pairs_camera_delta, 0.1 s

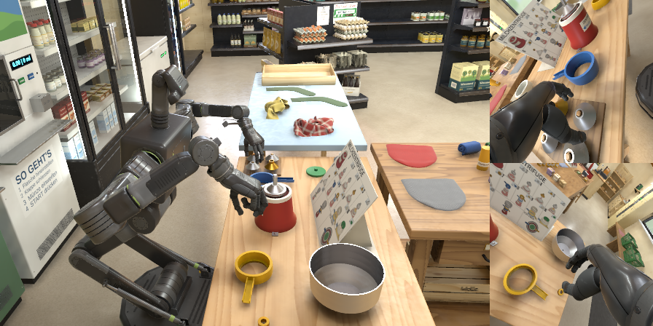R 10 131 1078, 5 88 47, 100 -2 -6, 26, tips 15 26 124, 24 67 126, 6 67 125, -10 40 66, -21 39 60. L 38 -26 1858, 5 89 46, -58 -35 74, 79, tips 15 0 124, 24 -94 125, 6 -94 125, -10 -40 66, -22 -39 59. Base. Camera 922, -4 -88 -47

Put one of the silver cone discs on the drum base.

R: grip=+1 thumb thumb_x=+0 thumb_y=-1 thumb_z=+0 index index_x=+0 index_y=+1 index_z=+0 middle middle_x=+0 middle_y=+0 middle_z=+0 ring ring_x=+0 ring_y=+0 ring_z=+0 little little_x=+0 little_y=+0 little_z=+0 | L: position x=+0 y=+4 z=+2 rotation rx=+0.0 ry=+0.0 rz=+0.1 grip=+1 thumb thumb_x=+0 thumb_y=+0 thumb_z=+0 index index_x=+0 index_y=+0 index_z=+0 middle middle_x=+0 middle_y=-1 middle_z=+0 ring ring_x=+0 ring_y=+0 ring_z=+0 little little_x=+0 little_y=+0 little_z=+0
